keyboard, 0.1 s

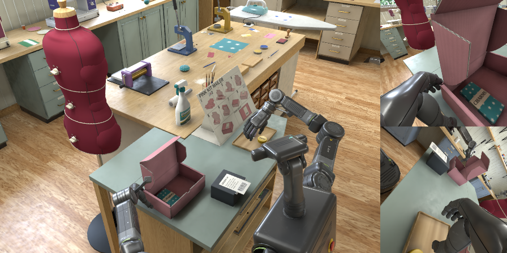R 308 997 1324, -14 98 13, -76 -2 -65, 60, tips 15 9 124, 21 84 125, 4 85 125, -12 85 122, -27 87 109. L -205 1033 942, 44 86 25, 50 0 -87, 74, tips 15 -2 124, 21 -91 125, 4 -91 125, -13 -91 122, -28 -93 108. Base. Camera 1920, -1 58 82, 100 2 0

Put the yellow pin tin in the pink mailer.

R> d14 f7 w13 x1 L> x1
